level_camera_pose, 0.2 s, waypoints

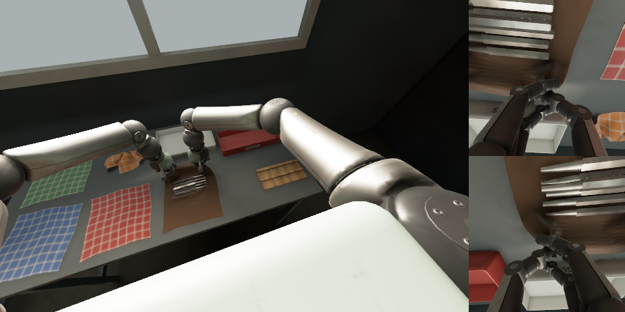R -166 665 440, -6 98 17, -95 0 -31, 0, tips 0 1 142, 23 -8 141, 0 16 149, -23 -12 140. L -322 665 395, -6 98 17, -95 0 -32, 0, tips 0 3 143, 23 10 140, 0 -12 150, -23 11 140. Base. Head -18 54. Camera 1545, 0 81 59, 100 0 0
R459666360494598517405500469000t500500500i500500500m500500500r500500500 L420666349494598517405500468000t500500500i500500500m500500500r500500500 B500500500 E500500

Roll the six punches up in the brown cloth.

R461664353490595529405500469000t500518489m500477491r500500499 L422664342492597524405500468000t500480487i500500499m500524489r500501500 E499500
